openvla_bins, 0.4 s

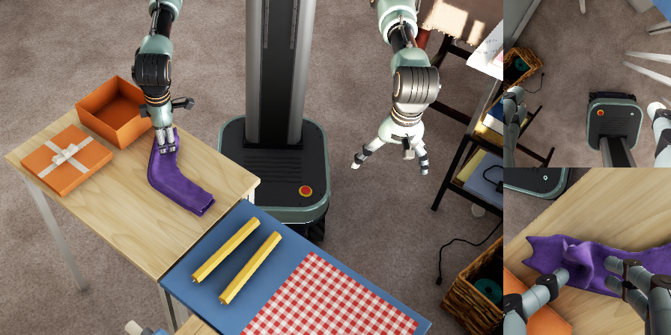R -219 -67 1393, -1 63 78, 28 75 -60, 37, tips 0 -28 145, 12 26 147, -12 26 147. L 304 -8 1215, -1 63 78, -100 -3 1, 126, tips 0 75 145, 12 -74 147, -12 -74 147. Base. Camera 1078, 1 -63 -78

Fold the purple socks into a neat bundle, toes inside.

126 124 80 128 131 131 97 128 125 128 128 132 128 128 132 128 128 128 128 128 128 128 255 128 128 128 128 128 128 128 128 128 128 128 128
